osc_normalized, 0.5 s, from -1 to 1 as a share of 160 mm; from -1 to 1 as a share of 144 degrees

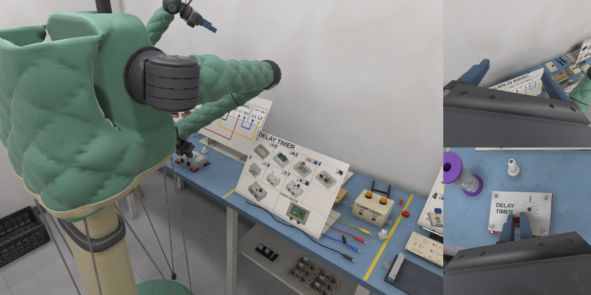R 488 196 60, 56 16 -81, 26 -97 0, 13. L 728 244 656, 74 -45 -51, -56 -82 -9, 110. Base. Camera -374 -815 840, 65 59 -49, 67 -74 -1

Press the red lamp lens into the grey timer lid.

[0.001, 0.002, -0.006, 0.000, 0.000, 0.000, 1.00, 0.000, 0.000, 0.000, 0.000, 0.000, 0.000, -1.00, 0.000, 0.000, 0.000]
